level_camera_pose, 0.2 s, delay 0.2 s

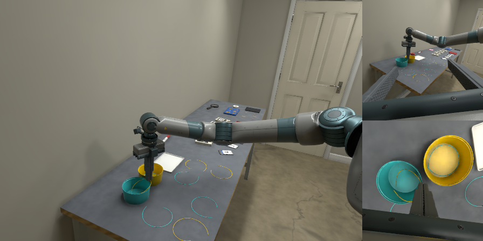R -105 607 864, 0 100 0, 79 0 61, 1. L 109 408 275, -13 7 99, 95 -27 15, 128. Camera 685, 2 36 93, 100 -6 0
R474652466500600500579500561001 L527602319487507599595473515128

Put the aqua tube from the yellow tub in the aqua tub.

R472642464499600501579500561001
